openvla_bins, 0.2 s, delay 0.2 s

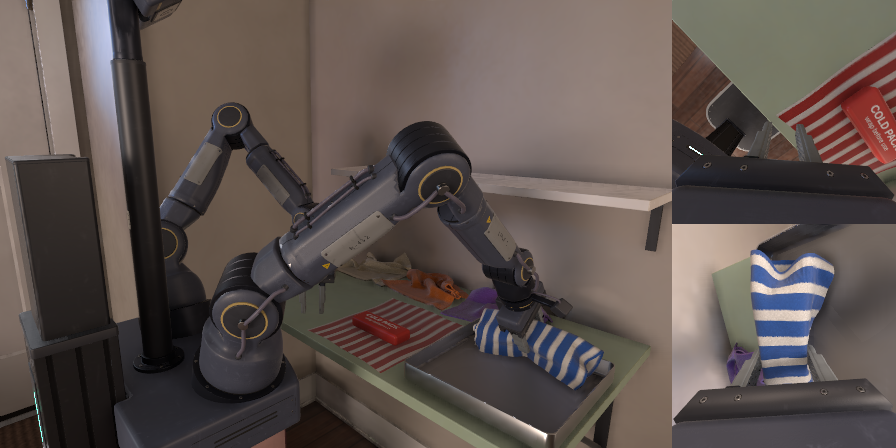R 409 230 892, 44 71 55, -61 69 -39, 60. L -57 205 1042, 1 97 23, 100 1 -7, 33. Base. Camera 489, -1 -98 -22

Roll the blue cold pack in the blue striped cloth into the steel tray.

125 133 126 125 127 131 125 128 128 128 128 128 128 77 128 128 128
